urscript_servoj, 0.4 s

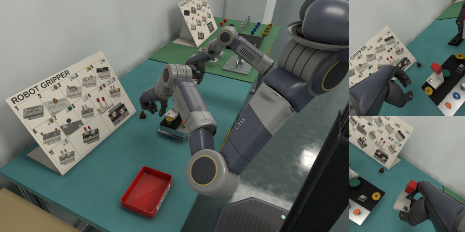R joints 10 11 -9 108 11 -82 1, 483 -169 135, -1 15 -99, 100 5 0, 32, tips 15 22 124, 24 69 125, 7 69 125, -11 43 56, -22 42 51. L joints 52 48 -85 104 33 -68 33, 501 117 148, 0 -9 -100, -96 27 -2, 16, tips 15 -32 123, 23 -63 125, 6 -63 125, -10 -40 65, -21 -39 59. Torso joints 673. Base. Camera 125 748 701, 35 -71 -62, -90 -44 1
servoj([0.1800, 0.1927, -0.1596, 1.8864, 0.1893, -1.4324, 0.0252]) # right
rq_move(169) # right
set_thumb([0.015, 0.022, 0.124]) # right
set_index([0.024, 0.069, 0.125]) # right
set_middle([0.007, 0.069, 0.125]) # right
set_ring([-0.011, 0.043, 0.056]) # right
set_little([-0.022, 0.042, 0.051]) # right
servoj([0.9005, 0.8346, -1.4822, 1.8156, 0.5810, -1.1848, 0.5768]) # left
rq_move(212) # left
set_thumb([0.015, -0.032, 0.123]) # left
set_index([0.023, -0.063, 0.125]) # left
set_middle([0.006, -0.063, 0.125]) # left
set_ring([-0.010, -0.040, 0.065]) # left
set_little([-0.021, -0.039, 0.059]) # left
set_torso([0.673])
set_base([0.000, 0.000, 0.0000])

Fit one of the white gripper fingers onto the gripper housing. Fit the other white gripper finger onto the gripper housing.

servoj([-0.0008, 0.1777, -0.2772, 1.9040, -0.0086, -1.4107, 0.3414]) # right
rq_move(208) # right
set_thumb([0.017, 0.047, 0.117]) # right
set_index([0.022, 0.056, 0.122]) # right
set_middle([0.006, 0.058, 0.121]) # right
servoj([1.0141, 0.9741, -1.4969, 1.7026, 0.9366, -1.0524, 0.1089]) # left
rq_move(201) # left
set_thumb([0.015, -0.029, 0.124]) # left
set_index([0.024, -0.065, 0.125]) # left
set_middle([0.007, -0.065, 0.125]) # left
set_ring([-0.010, -0.040, 0.066]) # left
